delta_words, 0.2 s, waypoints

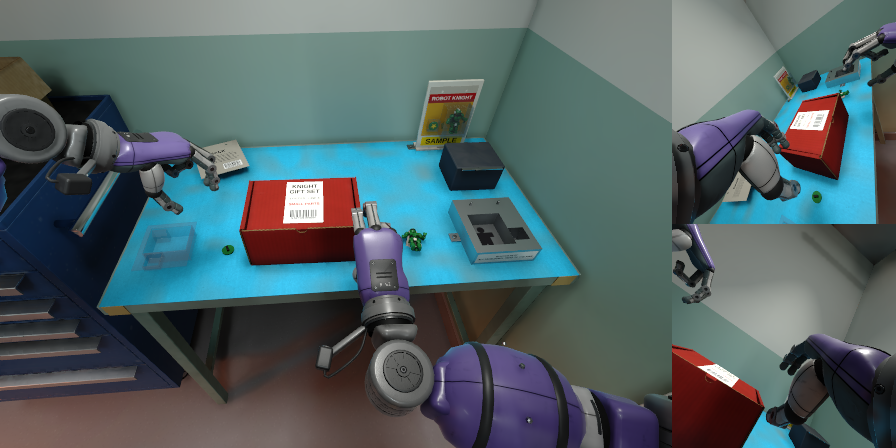R 42 395 340, -4 53 85, -3 -85 53, 60, tips 15 9 124, 24 84 125, 6 84 125, -10 40 66. L -232 354 398, 11 98 13, -66 18 -73, 50, tips 15 -14 124, 24 -79 125, 6 -79 125, -10 -40 66. Base. Head -8 47. Camera 556, 0 73 68, 100 0 0

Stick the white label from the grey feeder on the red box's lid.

done
